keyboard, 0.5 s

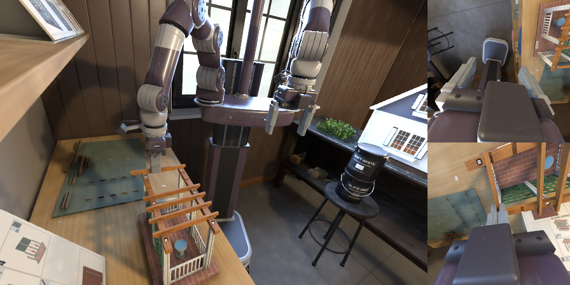R -144 368 499, -1 100 1, 37 2 -93, 5. L 239 205 524, 0 100 0, -99 0 -14, 94. Base. Camera 1448, 5 46 89, 99 -11 0

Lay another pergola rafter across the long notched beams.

R> d22 r1 s19 q4 x5
